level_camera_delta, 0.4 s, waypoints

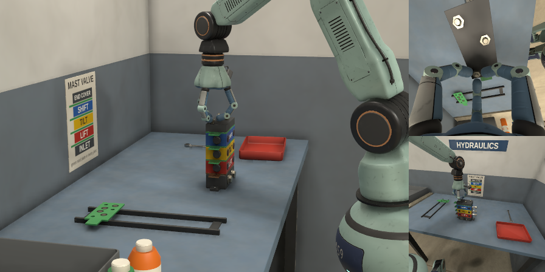R 22 321 1619, 0 100 0, 51 0 -86, 18, tips 0 -17 132, 15 8 132, -15 9 133. Base. Camera 505, 0 22 98, 100 0 0

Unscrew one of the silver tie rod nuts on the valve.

R500498500500536500500t500500500i501501500m500500500 B500500500
